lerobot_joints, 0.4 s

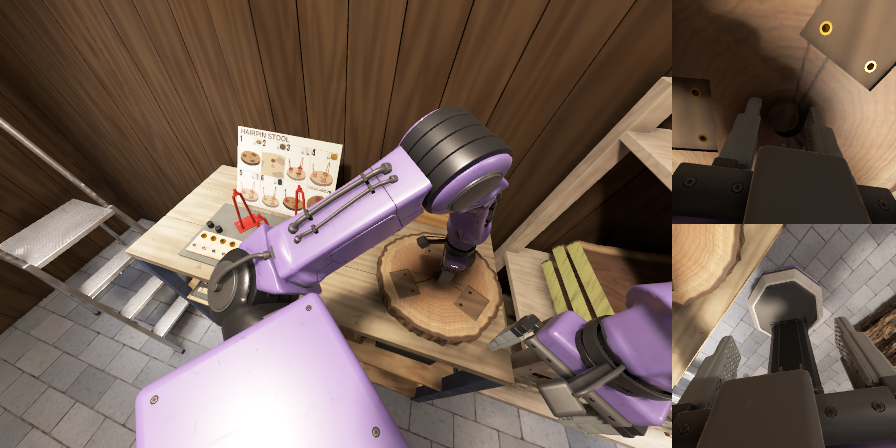R joints 139 27 66 119 104 87 -129, 356 -44 277, 0 0 -100, 0 -100 0, 94. L joints 129 -13 -2 93 35 -40 -56, 541 173 64, 5 -8 -100, -82 -57 0, 44. Torso joints 791. Base. Head 58 49. Camera 92 66 664, 35 56 -75, 85 -53 0
{"right_j1.pos": 139.4, "right_j2.pos": 27.2, "right_j3.pos": 65.5, "right_j4.pos": 119.0, "right_j5.pos": 104.3, "right_j6.pos": 87.2, "right_j7.pos": -129.4, "right_grip.pos": 100, "left_j1.pos": 129.3, "left_j2.pos": -13.1, "left_j3.pos": -1.9, "left_j4.pos": 93.1, "left_j5.pos": 35.2, "left_j6.pos": -39.8, "left_j7.pos": -56.4, "left_grip.pos": 47, "t1.pos": 791.4, "forward.pos": 0.0, "left.pos": 0.0, "turn_left.pos": 0.0, "pan.pos": 58.1, "tilt.pos": 48.9}

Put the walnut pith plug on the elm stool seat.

{"right_j1.pos": 139.4, "right_j2.pos": 27.2, "right_j3.pos": 65.5, "right_j4.pos": 119.0, "right_j5.pos": 104.3, "right_j6.pos": 87.2, "right_j7.pos": -129.4, "right_grip.pos": 100, "left_j1.pos": 129.3, "left_j2.pos": -13.1, "left_j3.pos": -1.9, "left_j4.pos": 93.1, "left_j5.pos": 35.1, "left_j6.pos": -39.8, "left_j7.pos": -56.4, "left_grip.pos": 0, "t1.pos": 791.4, "forward.pos": -0.2, "left.pos": 0.0, "turn_left.pos": 0.0, "pan.pos": 58.0, "tilt.pos": 48.9}
